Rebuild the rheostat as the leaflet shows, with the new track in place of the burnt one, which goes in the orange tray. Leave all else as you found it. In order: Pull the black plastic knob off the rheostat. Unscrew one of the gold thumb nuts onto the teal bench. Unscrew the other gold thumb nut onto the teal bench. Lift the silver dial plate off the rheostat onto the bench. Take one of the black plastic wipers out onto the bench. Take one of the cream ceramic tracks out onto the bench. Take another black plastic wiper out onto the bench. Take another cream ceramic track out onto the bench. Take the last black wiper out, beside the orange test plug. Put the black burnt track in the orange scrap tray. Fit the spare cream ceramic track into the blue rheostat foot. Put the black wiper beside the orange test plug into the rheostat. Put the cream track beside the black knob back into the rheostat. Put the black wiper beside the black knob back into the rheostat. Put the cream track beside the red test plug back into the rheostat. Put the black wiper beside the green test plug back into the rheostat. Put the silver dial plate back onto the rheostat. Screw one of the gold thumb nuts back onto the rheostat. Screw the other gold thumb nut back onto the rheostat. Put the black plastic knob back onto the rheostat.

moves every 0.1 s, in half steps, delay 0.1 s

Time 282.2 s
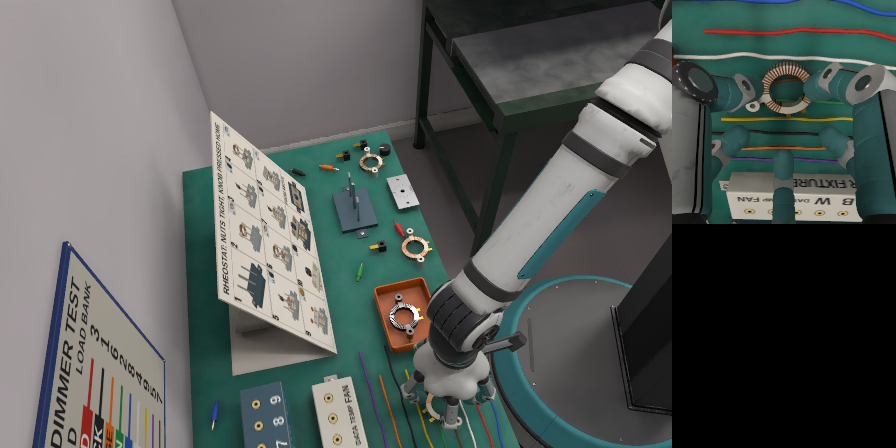C552 R529707320500600500439500421058t500463646i535488646m522530646r478530647l465488646e590572360

R503500500500410500500
R503498503498404501500
R503498503498402501500
R501496502500402500500
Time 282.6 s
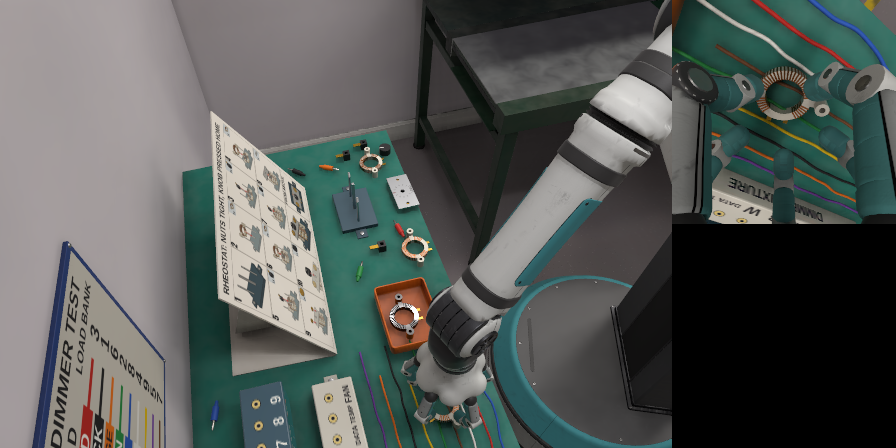C552 R530709320500600500506500400058t500463646i535488646m522530646r478530647l465488646e590573360

R501496502500404500500
R501498502500404500500
R503498500501402502500
R503498500500402503500
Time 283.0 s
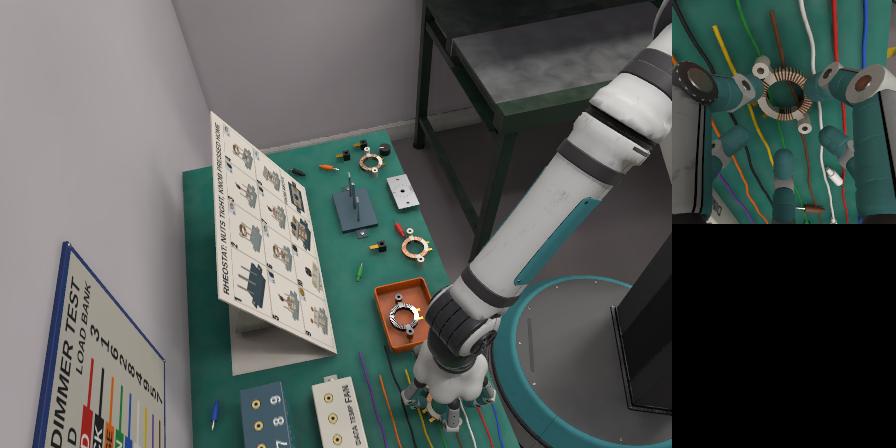C552 R529708320501600500565500424058t500463646i535488646m522530646r478530647l465488646e590573360

R503498503498404501500
R503498503500404500500
R501498502500404500500
R503496500500402500500
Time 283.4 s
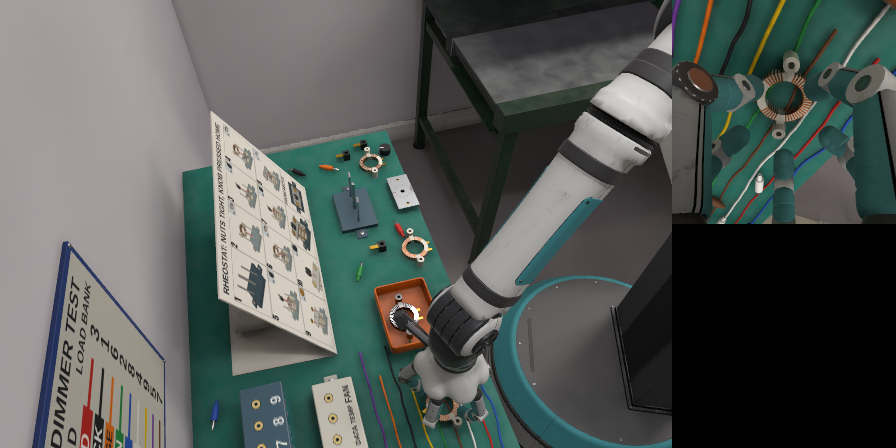C552 R530709320500600500599500488058t500463646i535488646m522530646r478530647l465488646e590573360

R501496502500424500500
R501498502500464500500
hold
hold
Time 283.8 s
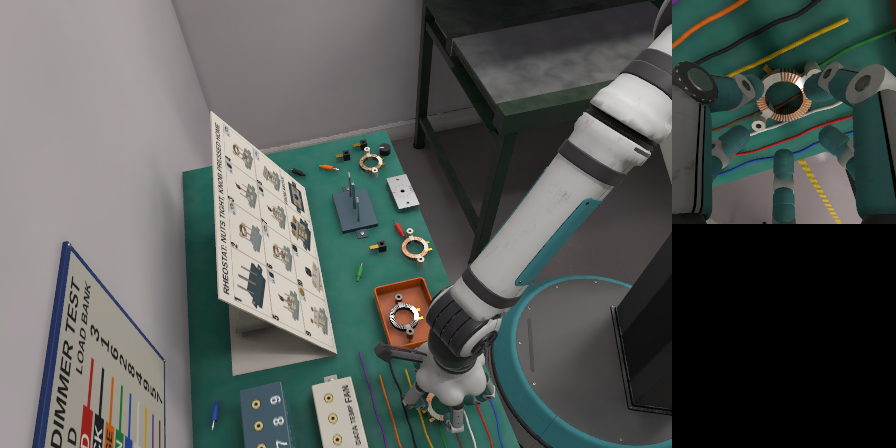C552 R529709320500600500592500540058t500463646i535488646m522530646r478530647l465488646e590573360

hold
R503508500t500496500i504499500m502503500r498504500l496499500
R503518500t500492500i508498500m504506500r495507500l493498500
R503522500t500490500i510497500m506508500r494509500l490497500
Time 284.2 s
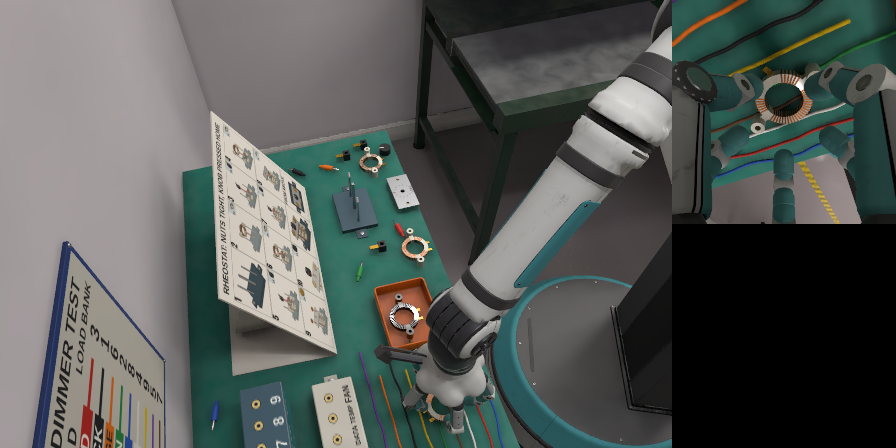C552 R530710320500600500592500540062t500461646i537488646m523532646r477531647l463488646e589574359

R503522500
R503526500
R503526500
R501524502
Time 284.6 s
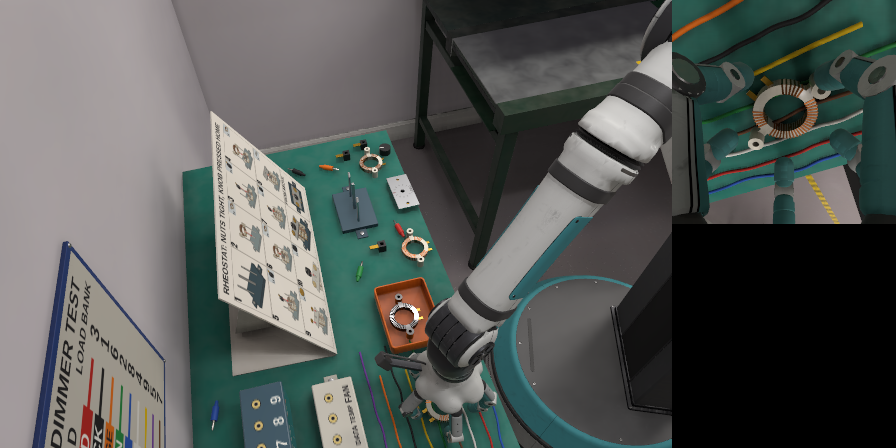C552 R530717320500600500592500540079t500452646i546485646m528539646r472539647l455485646e587579358

R501518502
R501508502
hold
hold
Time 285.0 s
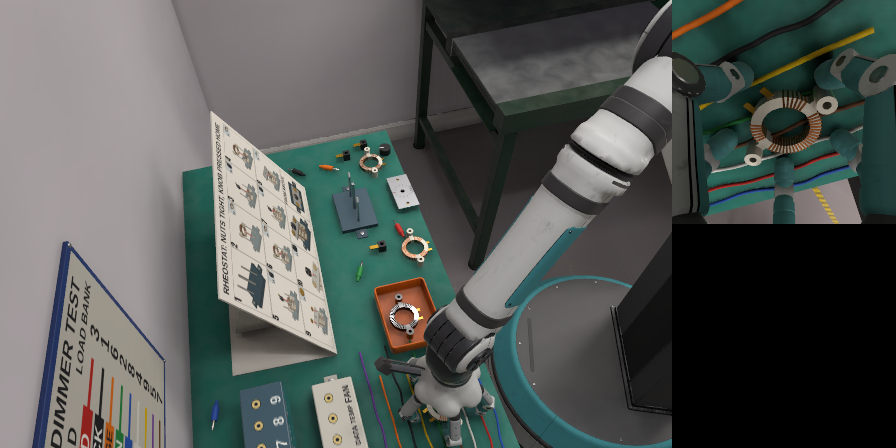C552 R529720320500600500592500540080t500452646i546485646m528539646r472539647l454485646e586581357

Rt500501500i499501500m500499500r501499500l501500500
R501498502500502500500t500505500i495502500m498497500r503496500l504501500
hold
Rt500505500m497497500r503496500l504501500
R504498502t500504500i495501500m498497500r503496500l504502500
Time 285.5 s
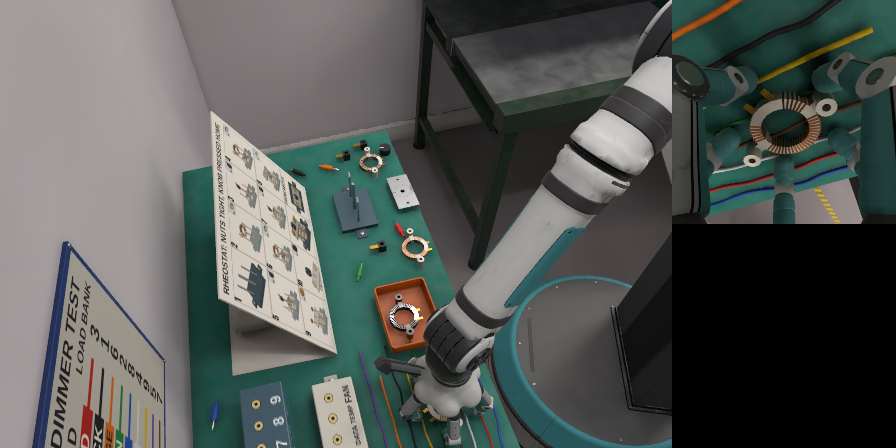C552 R529720320500600500592500539072t500457646i543486647m527536646r474536647l457486646e586581357

Rt500504500i495501500m498497500r503496500l504502500
Rt500504500i495502500m498497500r503496500l504501500
Rt500504500i495502500m498497500r503496500l504501500
Rt500504500i495502500m498497500r503496500l504501500
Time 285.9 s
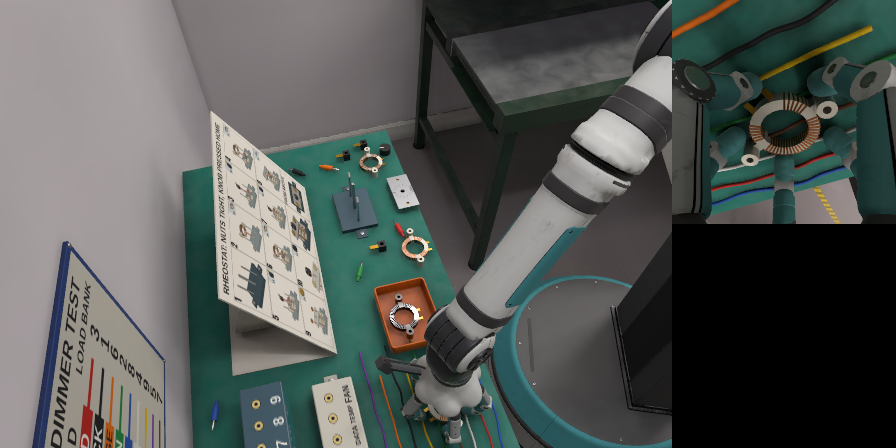C552 R530720320500600500592500539063t500462646i539487647m524533646r478531647l462488646e586581357

Rt500504500i495502500m498497501r503496500l504501500
Rt500504501i500501500m498497501r500500499l504501501
Rt500499500m498497500r500500499l504501500
Ri502500500m497496500r499501500l504502500
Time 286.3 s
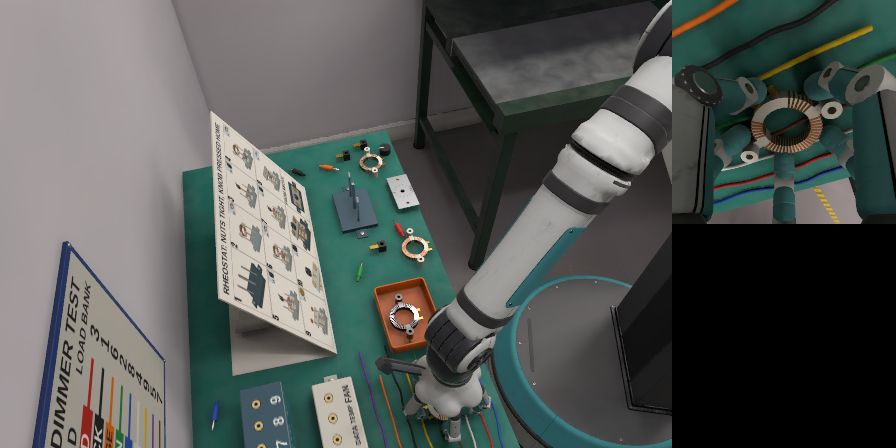C552 R530720320500600500592500539055t500466647i536488647m522530647r479529646l466489647e586581357

Rm497496500l505502500
Rm499500500l505502500
Rm500500499l502501500
Rt500505499i493502498m496494497r504494498l506502497
R501496502t500509497i486504496m491488495r508489496l512504495
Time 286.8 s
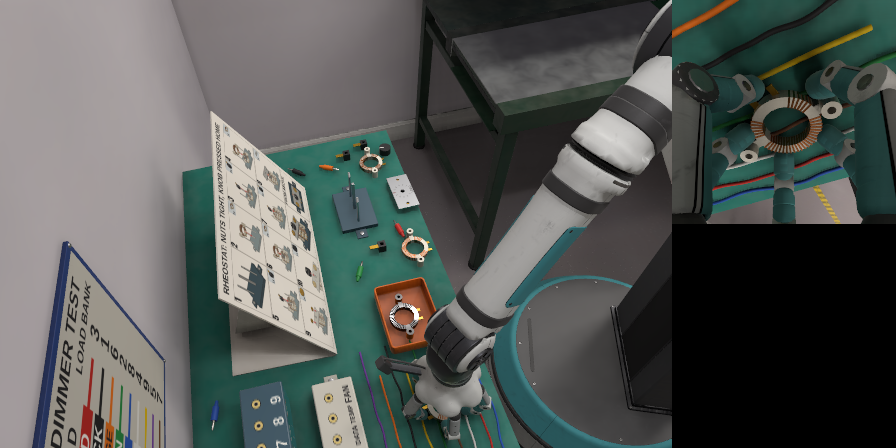C552 R530719320500600500592500539057t500463646i537488647m521529647r478530647l470490647e586581357

R501482502t500512496i482506493m488484493r510486493l516505492
R501462502i487505495
R503434503498510501500l515507493
R499414508498520501500
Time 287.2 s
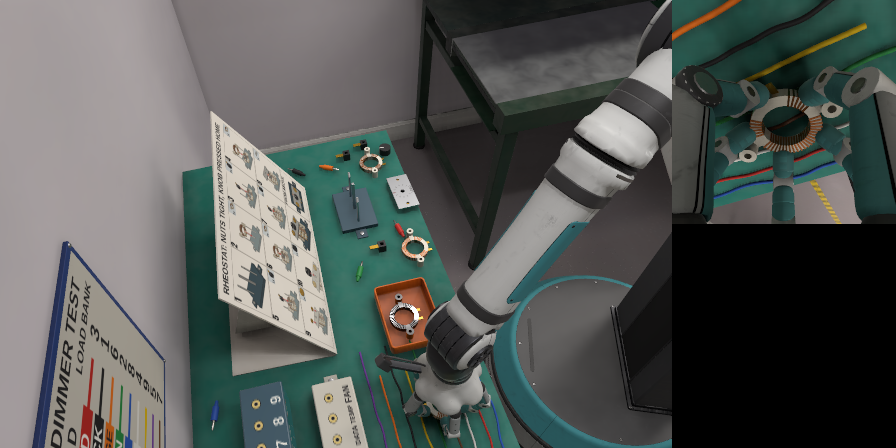C552 R530714320500600500592500538048t500469645i531489645m520526646r481525645l472489646e589575359

R494410531500528500500r508490495
R486420555502534499500
R476444579502536499500
R472468592500536500500
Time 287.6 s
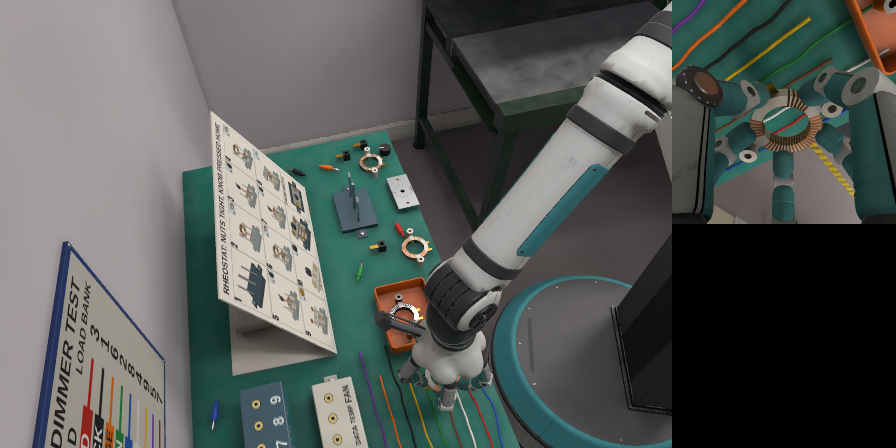C552 R527697328500600500599500516048t500469645i531489645m520526646r481525645l472489646e592564368

R472486598500536500500
R471494601500536500500
R472498602502536499500
R470498602502536499500
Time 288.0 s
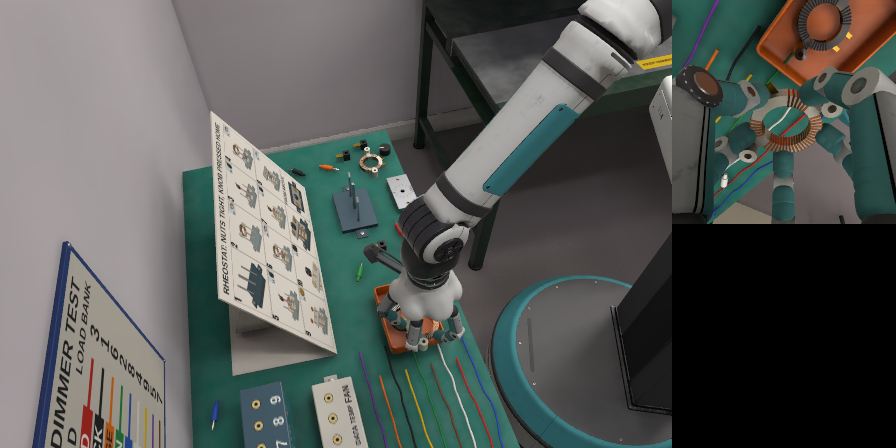C552 R521694347500600499600500492048t500469645i531489645m520526646r481525645l472489646e590561376

R470498602500536500500
R471498601501536502500
R471498601501536502500
R471498601501536502500
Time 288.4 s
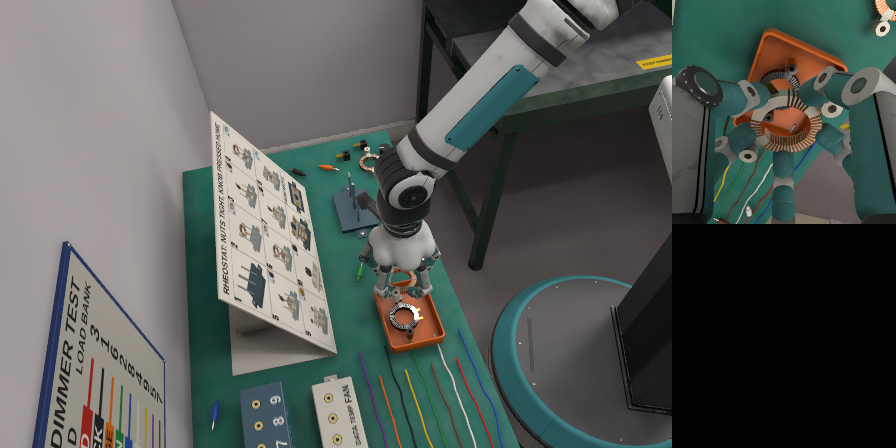C552 R515694369500600499594500465048t500469645i531489645m520526646r481525645l472489646e587561386

R470498602500536500500
R471498601500534500500
R471496601501534502500r509491495
R471496601503536500500
